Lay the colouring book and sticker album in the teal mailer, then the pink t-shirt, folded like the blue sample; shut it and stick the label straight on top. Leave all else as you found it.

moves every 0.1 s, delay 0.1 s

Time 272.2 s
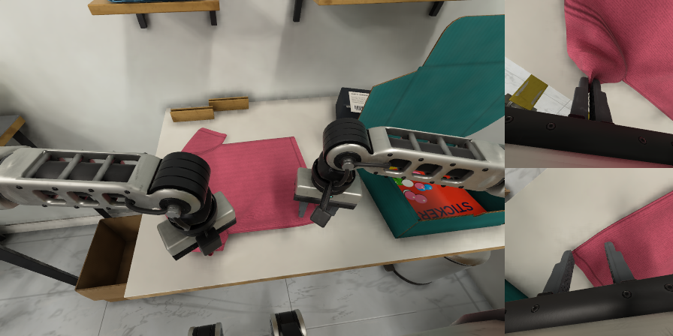C551 R536613306500600500401501515044e606559289 L480611287500600500582500558004e408552285 E492550

R500502499500486500500
R500502499500489500500
R500502500500491500500
R500501500500493500500
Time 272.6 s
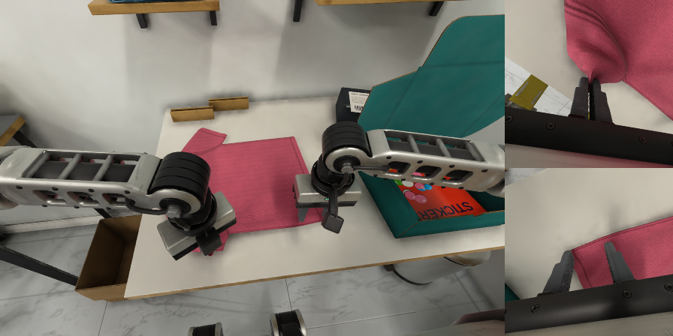C551 R536614306500600500400500492044e606558289 L480611287500600500582500558004e408552285 E492550

hold
hold
R500501500504499501500
R499502501508498501500
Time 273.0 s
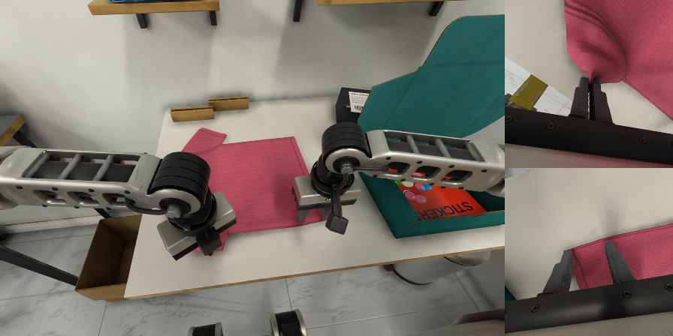C551 R536614306500600500401500487044e606558289 L480611287500600500582500558004e408552285 E492550

R499502501511498501500
R500502501512498501503
R500502501513498502500
R499501501513497502500
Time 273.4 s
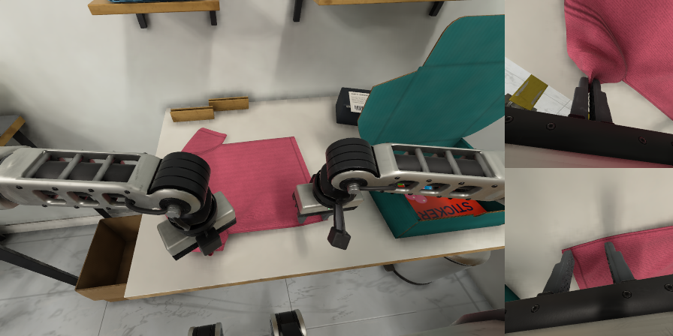C551 R535615306498598518401501484047e608559286 L480611287500600500582500558004e408552285 E492550

R499501501511497501500
R499501500509498501500
R500500500506499501500
R500500500
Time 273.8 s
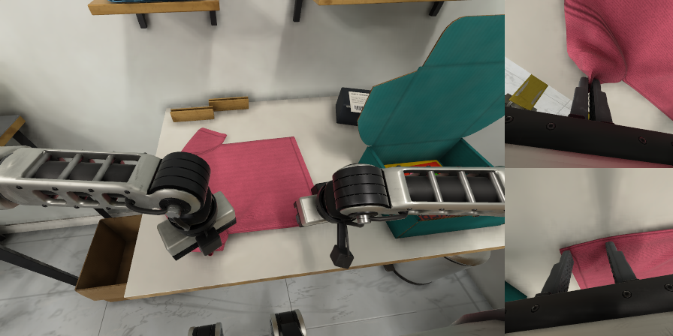C551 R535616306495594533402502481047e610560283 L480611287500600500582500558004e408552285 E492550

hold
hold
hold
R500501500
R500503500
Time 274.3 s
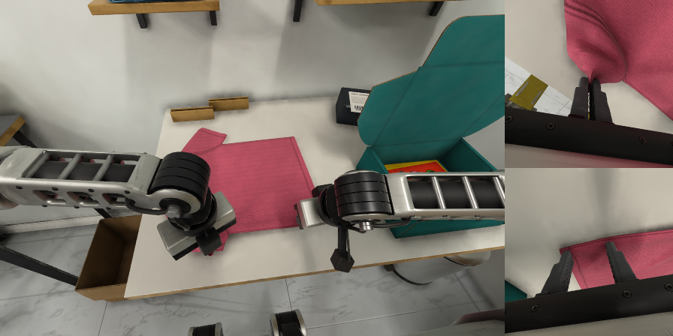C551 R535616306495594534402502481047e610560283 L480611287500600500582500558004e408552285 E492550

R500503500
R500503500
R500503500
R500503500
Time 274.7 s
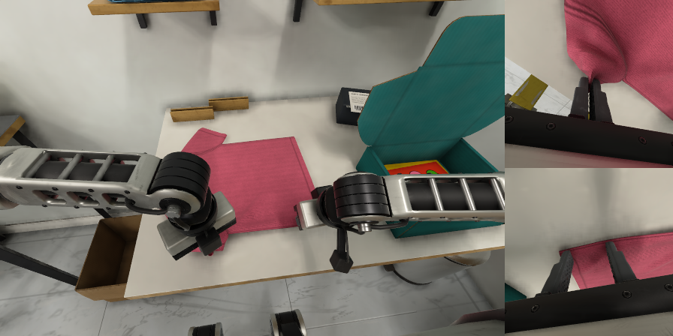C551 R535617306495594534402502481047e610560283 L480611287500600500582500558004e408552285 E492550

R500502500500500500497
R500501500500500500508
hold
R500501500500500500490
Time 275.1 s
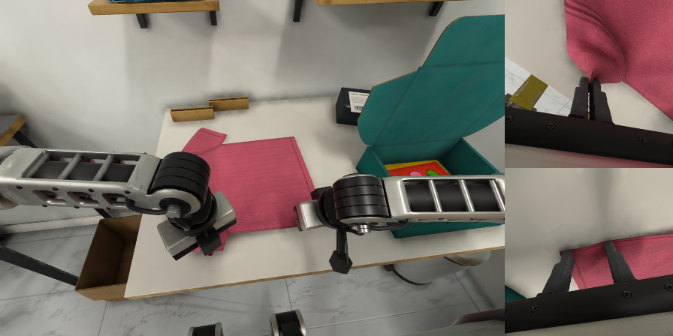C551 R535618306495594534402502480045e610561283 L480611287500600500582500558004e408552285 E492550

R500502500500500500490
R500502500500500499490
R501502500500500499503
R501502501500500500493
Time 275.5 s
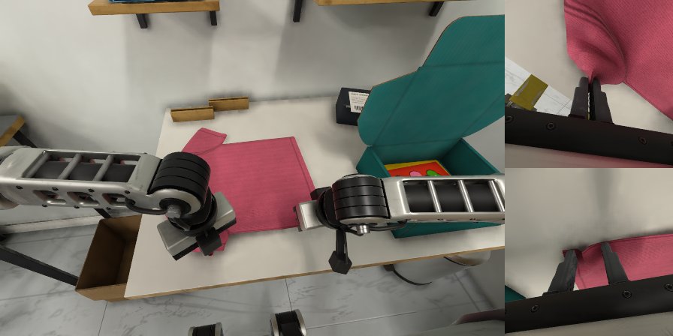C551 R535618306495594534402502480035e610561283 L480611287500600500582500558004e408552285 E492550

hold
hold
R501502500499501499504
R501502500499501499510
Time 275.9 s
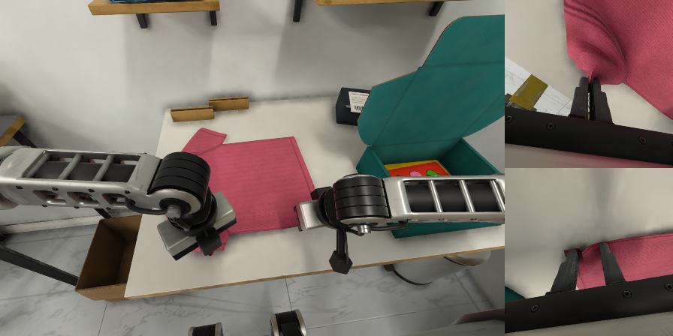C551 R535618306494594534402501480028e610561283 L480611287500600500582500558004e408552285 E492550

R501502500500500499500
R500502500500500500490
R500502500500500500500
hold
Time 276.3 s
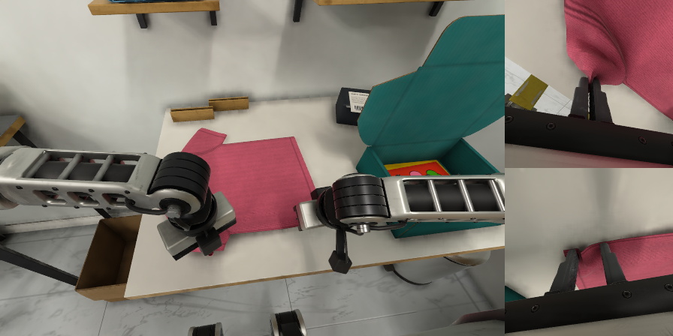C551 R535618306495594534402501481030e610561283 L480611287500600500582500558004e408552285 E492550

hold
R501503500500500499490
R501503500500500499490
R501502500500500499492
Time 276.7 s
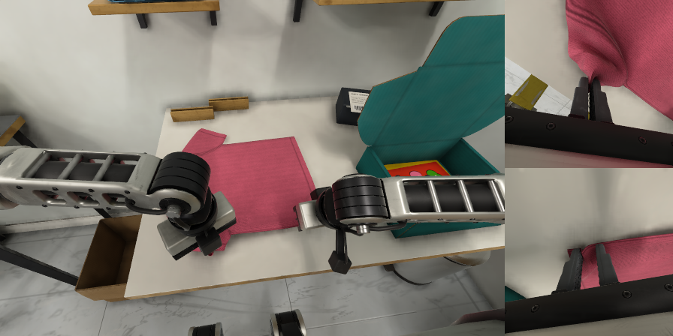C551 R535618306495594534402502481021e610561283 L480611287500600500582500558004e408552285 E492550

hold
R501503501
hold
R501503500499500500495
L500500501500499500500
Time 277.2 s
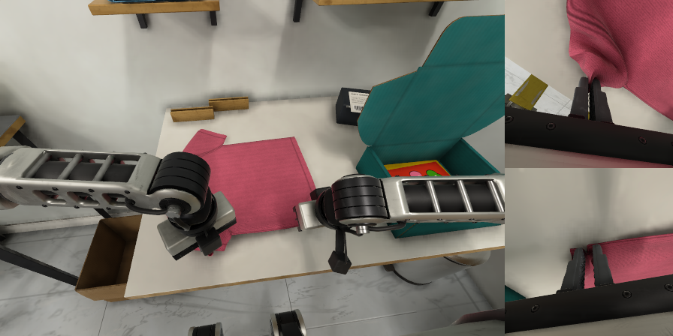C551 R535618306495594534402502481013e609561283 L480611287500600500582500558004e408552285 E492550

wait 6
R502502500
hold
R501503501500500499495
hold
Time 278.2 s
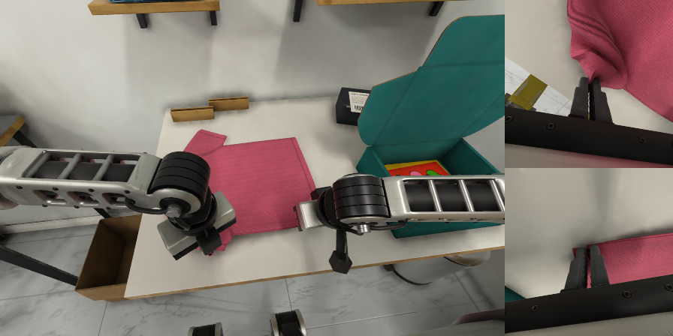C551 R535618306494594534402501480007e610561283 L480611287500600500581500558004e408552285 E492550

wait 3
R501502500
hold
R501503500
hold
hold
R501501501498501499500 L499497501500502500500
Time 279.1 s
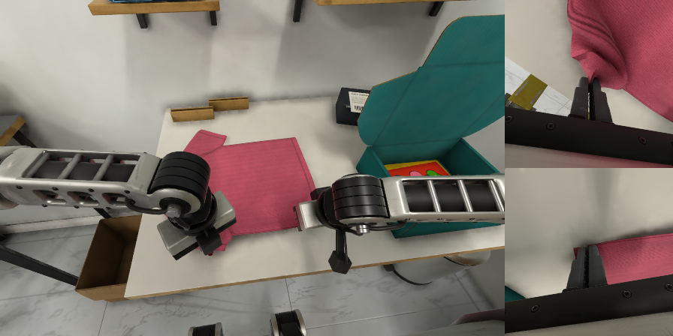C551 R535618306495594534402502480003e609561283 L480611287500600500581500558004e408552285 E492550

R501498502495501499500 L499493503500503500500
R500495503493500499500 L499489506499505500500
R500493502492500499500 L499486507498506500500
R500491503491501499500 L499485508498507500500
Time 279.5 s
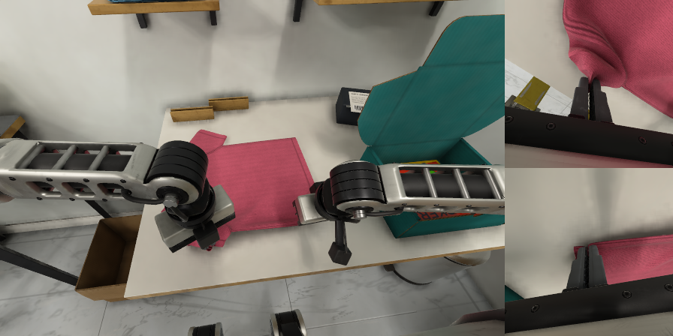C551 R535616307496596526402501481003e609560285 L480607289500600499585501553004e408550285 E492550

R500490504490501498500 L499485510499508499500
R500490505489501498500 L499486511498508499500
R499491504488500499500 L498487511498508500500
R500493505488500499500 L498489512498509500500
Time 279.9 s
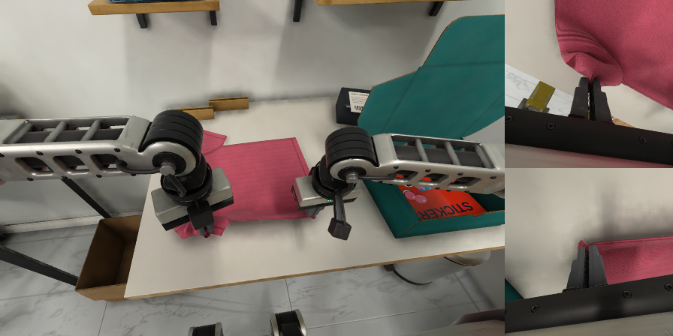C551 R535612309499599510402501482003e607557288 L479601293501600496590501543004e407546286 E492550

R500494506489501498500 L498491512497509499500
R499494506488501498500 L498492512497508499500
R499494506488500498500 L498493513497508499500
R499495507489500498500 L499494513496508498500
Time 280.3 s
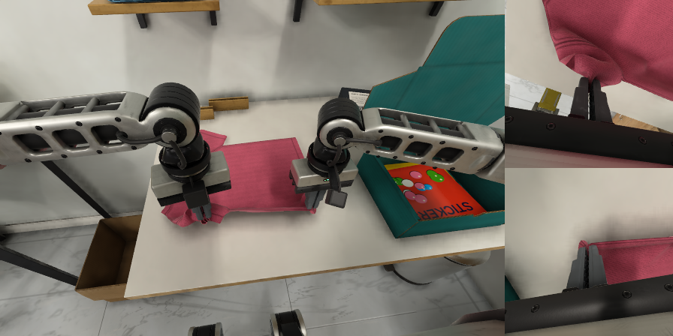C551 R535609311501600492401500483003e603556292 L478597299501600492595502530004e407543286 E492550

R499495507489501499500 L498494514496508498500
R500496508488501499500 L498495514497508499500
R500497508489500498500 L498496514497508499500
R499497508489500498500 L498498513496507499500
